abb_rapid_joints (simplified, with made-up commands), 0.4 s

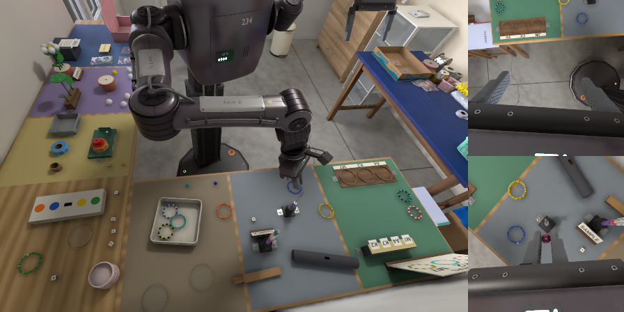R joints 88 20 -90 91 -72 -19 -48, 553 20 206, 37 19 -91, 45 -89 0, 13. L joints 62 137 -27 128 -77 48 -100, 285 422 456, 41 -14 -90, -48 -88 -8, 110. Torso joints 778. Base. Camera 705 -348 794, -46 33 -82, 48 87 8
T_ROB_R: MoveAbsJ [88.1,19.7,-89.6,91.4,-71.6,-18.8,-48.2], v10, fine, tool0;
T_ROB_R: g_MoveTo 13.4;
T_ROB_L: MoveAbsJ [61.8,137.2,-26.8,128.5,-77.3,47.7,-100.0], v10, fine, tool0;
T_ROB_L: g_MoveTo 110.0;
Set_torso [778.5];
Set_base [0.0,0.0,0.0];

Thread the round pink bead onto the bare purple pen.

T_ROB_R: MoveAbsJ [88.1,18.5,-89.7,88.8,-71.1,-18.4,-49.5], v30, fine, tool0;
T_ROB_R: g_MoveTo 0.4;
T_ROB_L: MoveAbsJ [61.8,137.2,-26.8,128.4,-77.2,47.6,-100.0], v10, fine, tool0;
Set_base [0.0,0.1,0.0];
